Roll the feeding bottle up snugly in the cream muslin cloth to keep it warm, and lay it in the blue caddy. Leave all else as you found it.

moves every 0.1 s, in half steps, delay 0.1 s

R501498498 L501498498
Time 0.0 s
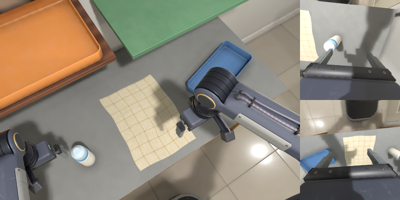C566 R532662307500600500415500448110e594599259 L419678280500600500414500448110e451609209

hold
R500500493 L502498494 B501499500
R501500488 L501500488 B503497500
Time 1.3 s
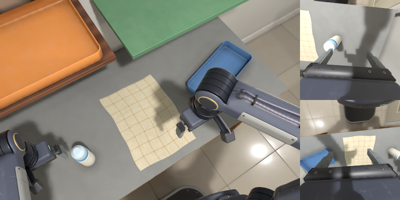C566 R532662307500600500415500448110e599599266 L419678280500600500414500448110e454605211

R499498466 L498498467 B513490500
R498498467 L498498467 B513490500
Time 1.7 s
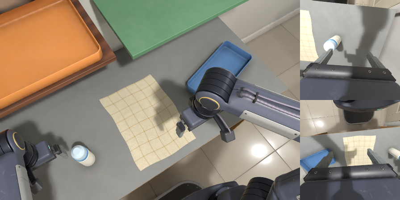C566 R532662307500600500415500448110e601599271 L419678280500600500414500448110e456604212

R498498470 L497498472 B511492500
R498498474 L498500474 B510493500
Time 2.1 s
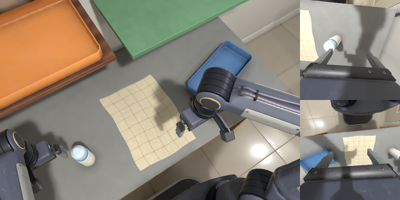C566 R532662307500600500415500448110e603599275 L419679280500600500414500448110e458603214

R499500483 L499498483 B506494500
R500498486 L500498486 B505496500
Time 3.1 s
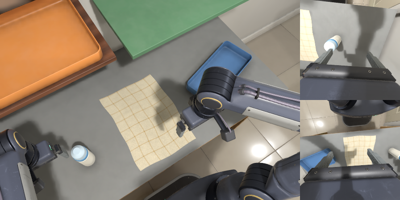C566 R532662307500600500415500448110e605599279 L420679280499600501415500447110e460602215

L542508509522480522500
L541508508521480523500
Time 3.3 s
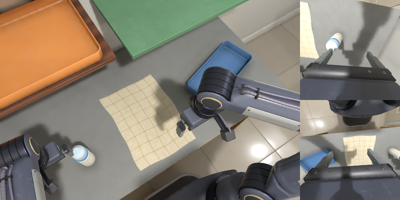C566 R532662307500600500415500448110e605599279 L424680281491599508419497441110e463601211

L538510508519480522500
L537512510520480520500
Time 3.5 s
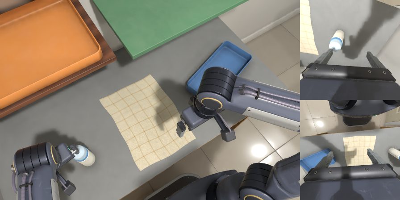C566 R532662307500600500415500448110e605599279 L428681282481597514424495435110e466600206

L535514509520480520500
L535516509521480523500
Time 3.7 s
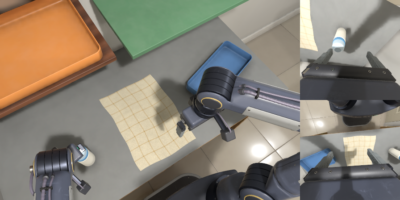C566 R532662307500600500415500448110e605599279 L432683283472594520430494429110e468599202

L532520509522480522500
L534524510522480522500
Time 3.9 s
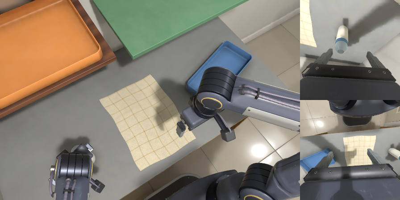C566 R532662307500600500415500448110e605599279 L435685284462589524436494423110e468599200

L531528511520480520500
L528530512520480520500
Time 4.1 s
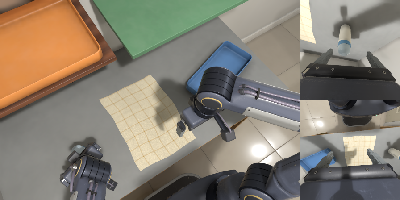C566 R532662307500600500415500448110e605599279 L439688286453584528443495418110e468599201

L527530510520480520500
L524528511520480520500
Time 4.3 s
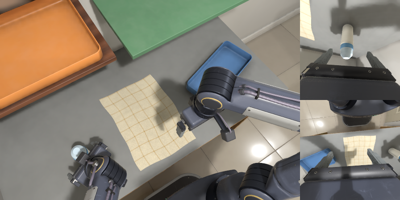C566 R532662307500600500415500448110e605599279 L442691287445578530449497414110e468599206

L516516508513488513500
hold
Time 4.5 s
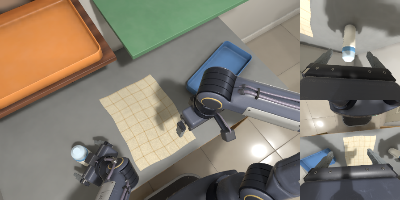C566 R532662307500600500415500448110e605599279 L444694288437571531455499411110e468599213

hold
hold
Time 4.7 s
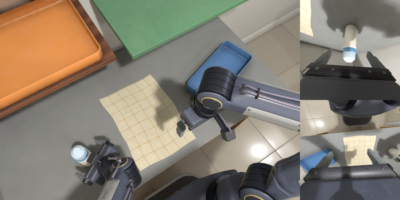C566 R532662307500600500415500448110e605599279 L445694289436571531456500410110e468599216

hold
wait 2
L501498496
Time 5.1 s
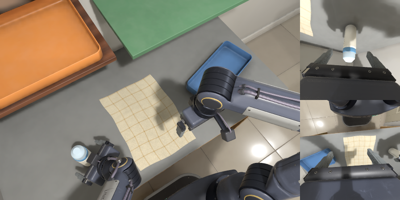C566 R532662307500600500415500448110e605599279 L444694289437571531456500410110e468599215

hold
L501498498
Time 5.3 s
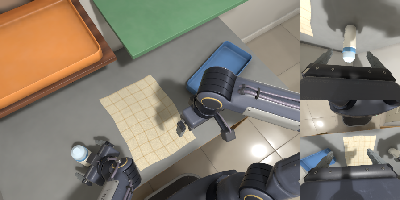C566 R532662307500600500415500448110e605599279 L444694288437571531456500410110e468599215

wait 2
L484514506502500501490
L466530516502500501482
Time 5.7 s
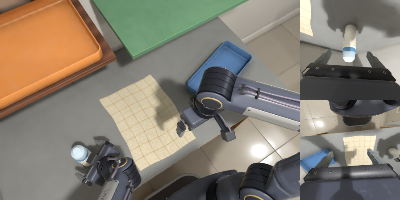C566 R532662307500600500415500448110e605599279 L444694288437571531456500410110e468599215

L460538521
L461538520500500500481
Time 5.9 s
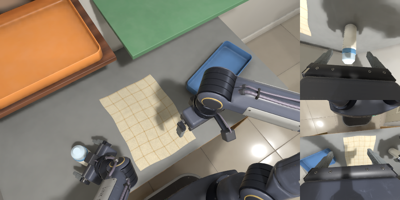C566 R532662307500600500415500448110e605599279 L441698290436570531456500410103e467599219

L462536518
L463532516
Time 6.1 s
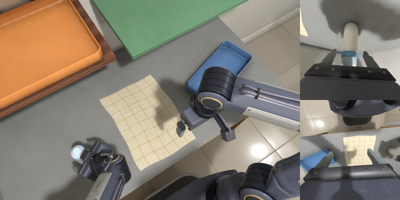C566 R532662307500600500415500448110e605599279 L436702293436571531456500410084e465601224

L479518510
hold
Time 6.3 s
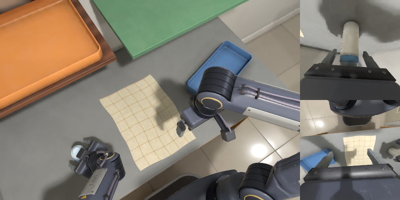C566 R532662307500600500415500448110e605599279 L432706295436571531456500410084e463602229

L501498498
L501498498500500500460
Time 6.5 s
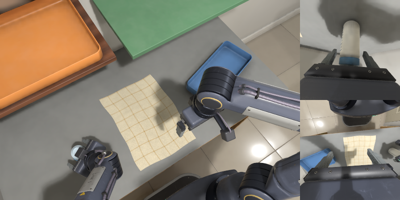C566 R532662307500600500415500448110e605599279 L431707295436570531456500410084e463603230

L501500498500500500460
L501500498500500500460
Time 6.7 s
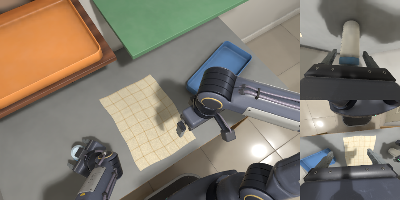C566 R532662307500600500415500448110e605599279 L431707295436571531456500410084e463603230

L501498498500500500460
hold
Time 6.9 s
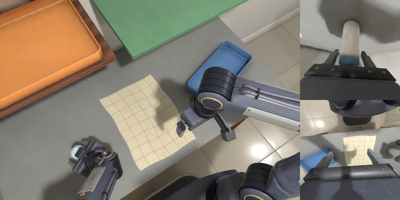C566 R532662307500600500415500448110e605599279 L431707295436571531456500410065e463603230

hold
hold
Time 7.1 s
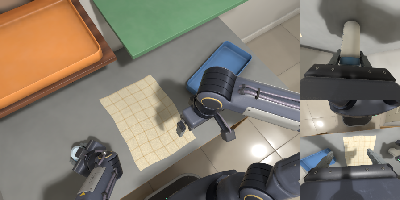C566 R532662307500600500415500448110e605599279 L431707295436571531456500410055e463603230

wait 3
R503514499496514502494 L511478502500494486500
R503528502492528502487 L522460507502486472500
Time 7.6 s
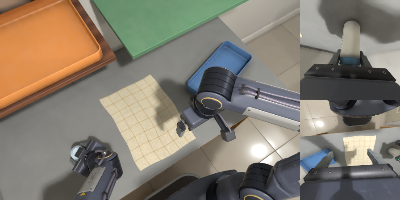C566 R532662307500600500414500449110e605599279 L431707295437572530456500410055e463603230

R505534503489534502500 L534464518502484468500
R503532502491532503481 L542484523502486468500
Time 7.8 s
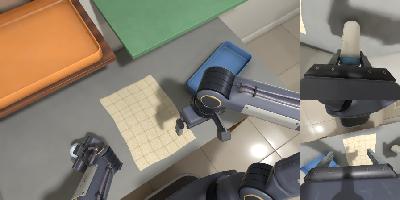C566 R533666308499600496408497460110e605599279 L434702296444578528462506407055e464601225

R503534502491532503500 L548494525500486467500
R503532502492532502488 L550498526500486467500
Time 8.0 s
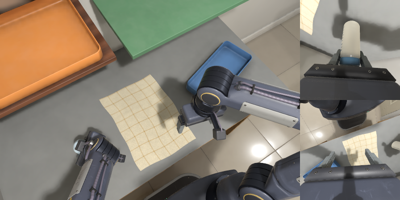C566 R533670308497600492404495472091e605599279 L439701299453585525469511406055e463601224

R505532503492534502500 L552500527502484468500
R504534505491534503494 L552502527503484466500
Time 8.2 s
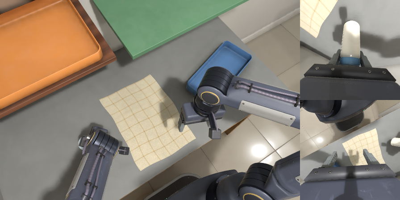C566 R533674309495599490401493485084e604599280 L444701302463590523475514404055e463602225

R502534504491532503500 L553504528502484465500
R502532504491532503493 L552506530500484467500
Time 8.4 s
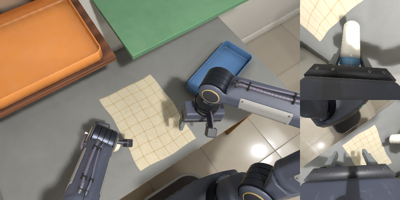C566 R533678310492599486400492498078e604599280 L450701306474594522484518403055e462603227

R502532504491534503500 L552508530502484468500
R502532504491534503494 L555508529502486468500
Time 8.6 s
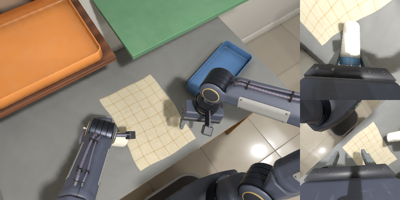C566 R533681310489598484401491511071e603599281 L456702309484597520492519402055e461604230

R502530504491532503500 L555510529502486468500
R502532504489532502494 L554512531502484468500
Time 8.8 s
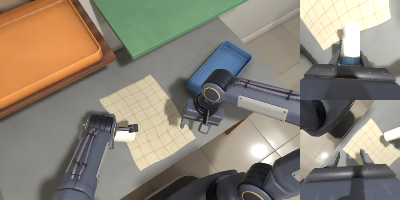C566 R534685311486597482403491524065e603599281 L462704313495598520500520402055e459605233

R502534504489532502500 L554512531502484465500
R502532504492532502493 L552512530502486465500
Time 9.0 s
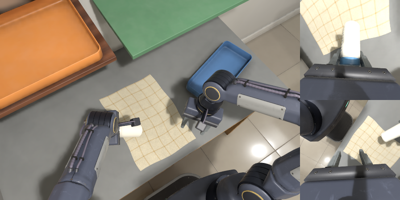C566 R534689312483596479407491536059e602599282 L468705316506598521509520402055e458607236

R502530504492532502500 L551514529503486466500
R502532504491532503494 L551516529502484468500e470530528
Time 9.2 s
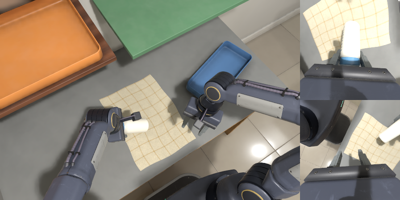C566 R534693312480596478412492548052e602599283 L474707320518596522517519403055e456609240

R503534507491534503500 L549518528500484467500e468534527
R501532506491534503493 L547518526502484465500
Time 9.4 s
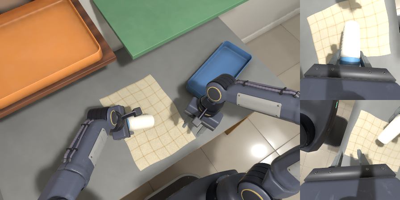C566 R534696313476594477419493559046e601599284 L479709323528593524525517405055e453612243

R501534506491534503500 L546518525502484465500
R504536505492532502494 L543518526502484468500
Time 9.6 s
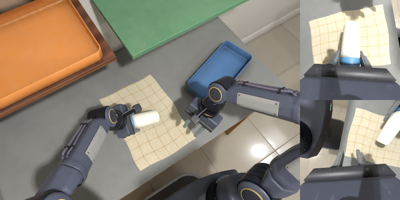C566 R534700314471593477428495569039e600600286 L485711326539588526533513406055e449616245

R503540507492532502500 L543522526502486468500
R501548506491532503497 L542524523503486466500
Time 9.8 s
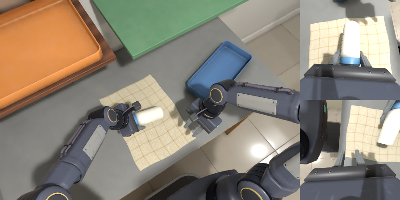C566 R534705315468592478437497578033e599600287 L489714329547583529540509409055e446620248

R501566503493524503500 L529532517501486469500
R502578501497514501500 L518540509500488474500
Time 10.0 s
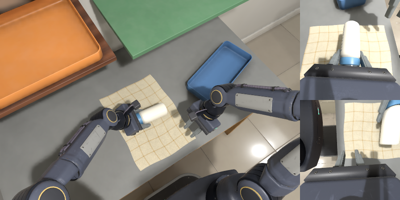C566 R534711315464591478446499584030e597601291 L493717332556577532545504411055e442626251

R502552501498506499500 L509532504501492484500
R501514498500502500500 L504516498
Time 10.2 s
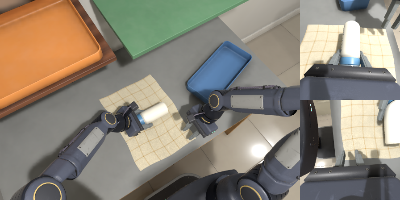C566 R535719316464591478450501586030e593603298 L495722333561571534549500413055e437633253

hold
hold
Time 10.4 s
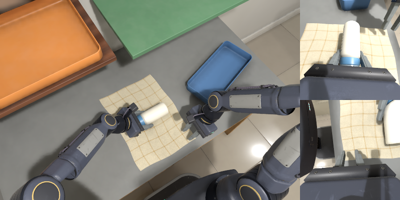C566 R535720316463591479450500587030e592603299 L495723333561571535550500413055e436635254

hold
L500498500
hold
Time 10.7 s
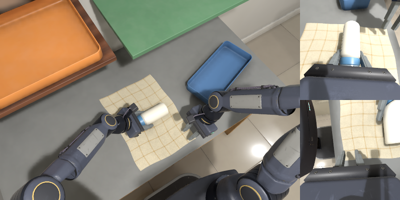C566 R535720316463591479450500587030e593603299 L495723333561571535550500413055e436635254

hold
R499498497
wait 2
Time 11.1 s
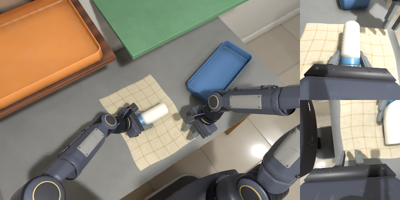C566 R534720315463591479450500587030e592603299 L495723333561571535550500413055e436635254

R501498498
hold
R501504498 L501498498501500498519
R498516499
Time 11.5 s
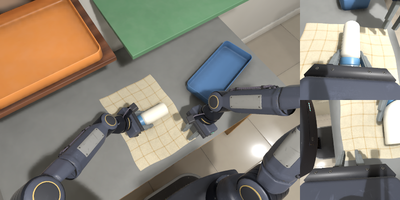C566 R535720315463591479450500587030e593603299 L495723333561571535550500413055e436635254

R498522499 L487484491500500500500
R499518497 L464458479
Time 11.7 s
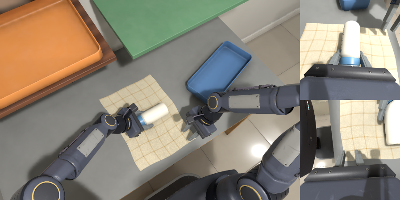C566 R534722315464591479450500587030e592604301 L495723333562571535550500413055e436635254

R501514496 L454444457499500504509e495458439
R501510498 L460450437495500511500e508444433
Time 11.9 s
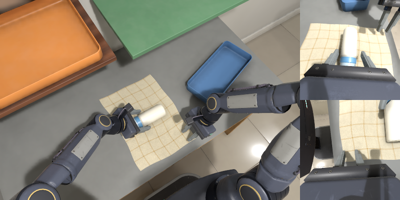C566 R534724315464591479450500587030e591605303 L490718330561571535550500413074e435632250

R500508500 L475466419488500518473
R500506500 L493484405483500525500
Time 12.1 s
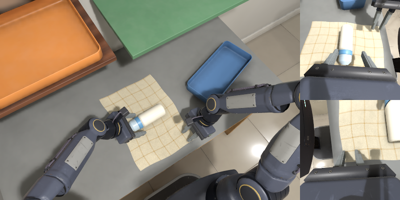C566 R534725315463591479450500587030e590605304 L486713323557575534550501414073e436626242

R501506498 L506498396483502529467
R501504498 L511508397483502529500
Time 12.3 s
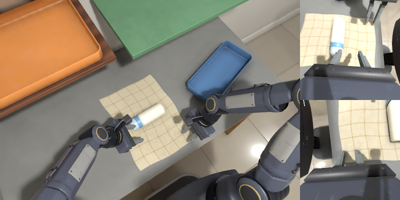C566 R534726315463591479450500587030e590606305 L486712312549582529550500413044e442618236

R501504498 L516524400487500523493
R501504498 L525544416492500512500
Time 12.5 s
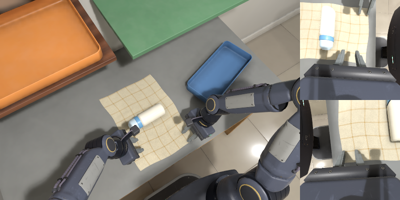C566 R534727315463591479450500587030e589606306 L487713301540589524550501413030e449611230

R501504498 L524544439496500507500
L512520474
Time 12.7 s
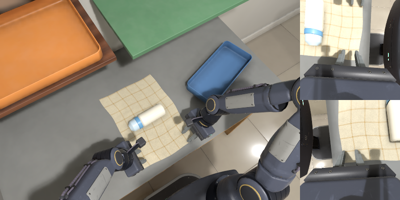C566 R534727315463591479450500587030e589606306 L490718292537590522550500413030e451608229

L504504493
hold
